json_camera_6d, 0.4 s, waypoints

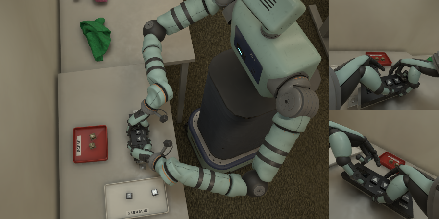R -98 92 1271, 6 73 68, -99 13 -5, 33, tips 13 9 104, 13 71 105, 5 38 53. L -93 112 1223, -11 -51 85, 99 -13 5, 32, tips 7 -8 104, 11 -70 105, 5 -37 63. Camera 1239, 0 -41 -91
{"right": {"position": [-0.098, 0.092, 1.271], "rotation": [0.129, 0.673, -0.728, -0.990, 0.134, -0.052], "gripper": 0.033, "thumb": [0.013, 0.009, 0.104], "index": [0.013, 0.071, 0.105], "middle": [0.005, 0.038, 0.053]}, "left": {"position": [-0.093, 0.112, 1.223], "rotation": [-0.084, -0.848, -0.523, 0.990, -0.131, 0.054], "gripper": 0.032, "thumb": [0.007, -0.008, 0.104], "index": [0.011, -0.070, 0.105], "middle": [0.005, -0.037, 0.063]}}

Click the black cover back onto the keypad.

{"right": {"position": [-0.098, 0.091, 1.270], "rotation": [0.128, 0.673, -0.728, -0.990, 0.133, -0.051], "gripper": 0.018, "thumb": [0.014, 0.036, 0.100], "index": [0.015, 0.044, 0.101], "middle": [0.005, 0.038, 0.054]}, "left": {"position": [-0.073, 0.184, 1.168], "rotation": [-0.093, -0.876, -0.474, 0.990, -0.133, 0.052], "gripper": 0.029, "thumb": [0.012, -0.010, 0.104], "index": [0.013, -0.068, 0.105], "middle": [0.005, -0.037, 0.063]}}
